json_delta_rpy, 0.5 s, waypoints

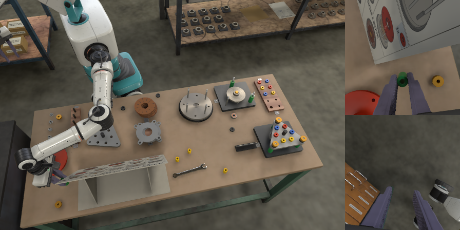R 480 -186 162, 0 0 -100, -94 -34 0, 44. L 398 606 74, -13 5 -99, 36 93 0, 21. Base. Camera 106 1129 1157, -23 -49 -84, -90 43 0

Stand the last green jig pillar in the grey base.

{"right": {"position": {"x": 0.0, "y": -0.1, "z": 0.0}}, "left": {"position": {"x": -18.4, "y": -17.0, "z": 108.3}, "rotation": {"roll": 0.2, "pitch": 0.5, "yaw": 0.0}, "grip": 0.00}}
